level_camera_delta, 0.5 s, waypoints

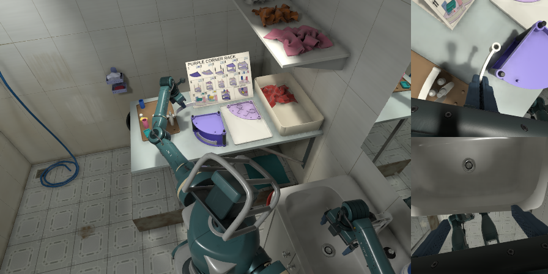R 417 983 375, 0 100 0, 36 0 -93, 110. L -186 984 1148, 28 94 21, 60 0 -80, 3. Base. Camera 1165, -4 74 67, 100 6 0

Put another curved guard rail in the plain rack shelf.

R500500500500500499500 L544505461498423499497
